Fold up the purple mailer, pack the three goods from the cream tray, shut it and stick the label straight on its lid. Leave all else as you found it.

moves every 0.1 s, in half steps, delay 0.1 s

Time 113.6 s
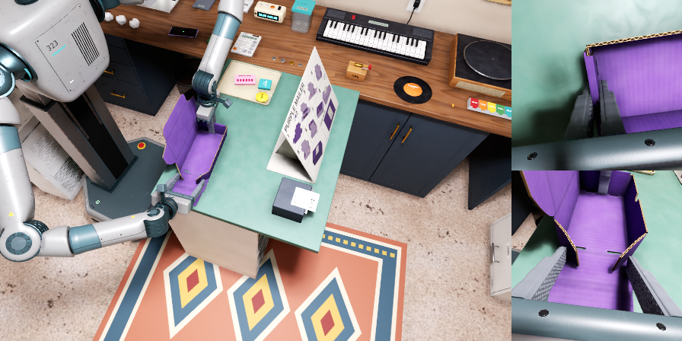C559 R443774400526550583595500470079e344722327 L461777457500600500470500405009e485664525

R499498501500500500490
R499498504500500500494
hold
hold
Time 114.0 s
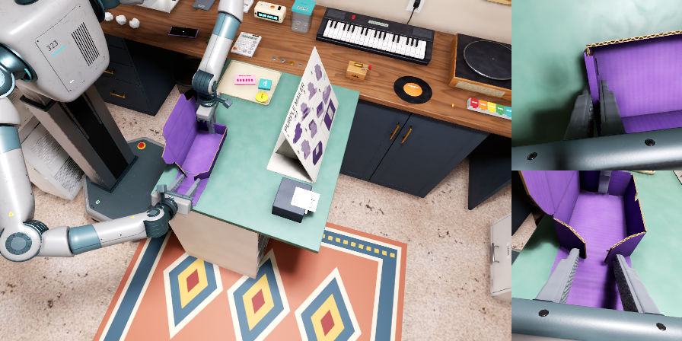C559 R443774400526550583595500470044e344722327 L461777457500600500470500405009e485664525

R499498504500500500492
R504498517
R509498532500500500494
R514498550
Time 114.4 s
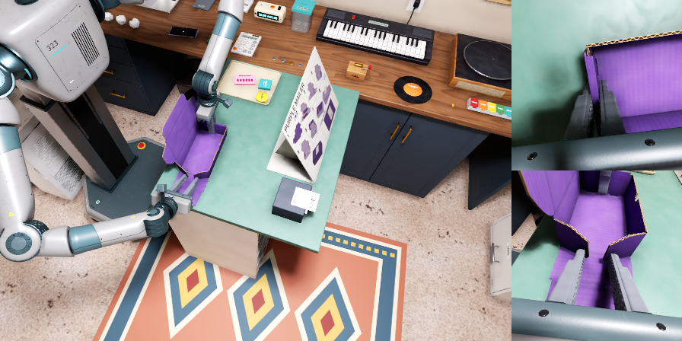C559 R443774400526550583595500470030e344722327 L461777457500600500470500405009e485664525

R517498561
R519498566e537508512
R518498564499500499526e539508514
R516498554 L499502501
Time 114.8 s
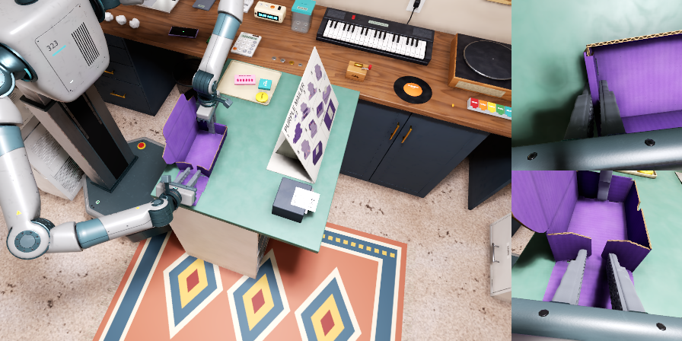C559 R446774409526550583595500470030e347723329 L461777457500600500470500405009e485664525

R511498542500500500540
R507498525500500500500
hold
hold
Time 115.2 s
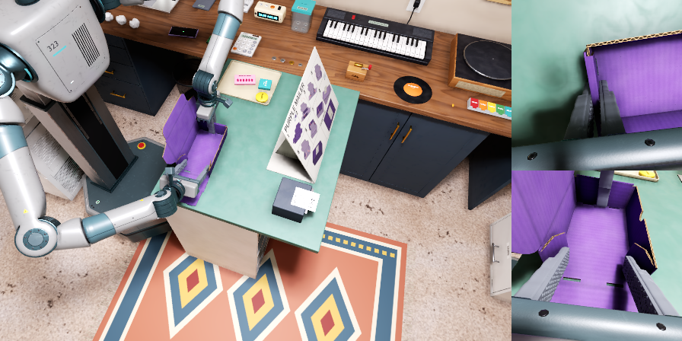C559 R447774415526550583595500470080e351724330 L461777457500600500470500405009e485664525

hold
hold
hold
R499498501500500500490
